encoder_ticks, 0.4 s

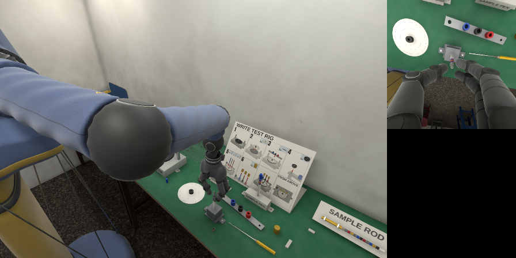R joints 96 74 -119 109 -67 -6 -163, 589 -571 954, -1 0 -100, 28 -96 0, 16, tips 0 -20 177, 15 19 178, -15 18 178. Torso joints 880. Base. Camera 183 -1046 1653, 48 70 -52, 80 -59 -5
3141,2895,688,3285,1282,1980,188,16,0,-20,177,15,19,178,-15,18,178,880,0,0,2048

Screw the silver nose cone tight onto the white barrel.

3131,2896,700,3286,1281,1979,295,0,0,-11,177,15,10,178,-15,9,178,880,0,0,2048
